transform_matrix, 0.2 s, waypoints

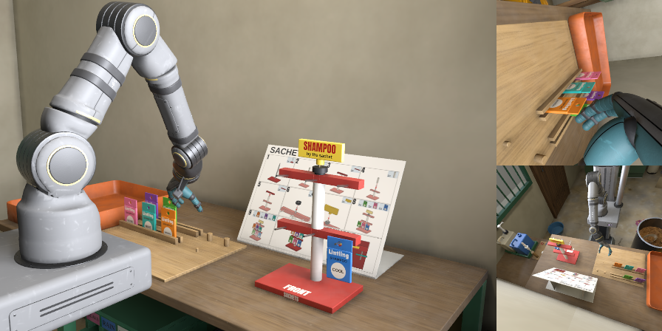R 484 126 142, 54 -2 -84, 3 100 0, 64, tips 12 1 104, 18 77 105, 4 78 105. Base. Camera -361 -738 481, 77 61 -19, 62 -78 1
matrix: -0.838 0.032 0.545 0.484 0.026 0.999 -0.020 0.126 -0.545 -0.003 -0.838 0.142; gripper: 0.064; thumb: 0.012 0.001 0.104; index: 0.018 0.077 0.105; middle: 0.004 0.078 0.105
base: 0.000 0.000 0.000

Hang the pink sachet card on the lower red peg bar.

matrix: -0.753 0.023 0.658 0.489 0.018 1.000 -0.015 0.307 -0.658 0.000 -0.753 0.116; gripper: 0.065; thumb: 0.013 0.000 0.104; index: 0.017 0.078 0.105
base: 0.000 -0.001 -0.001
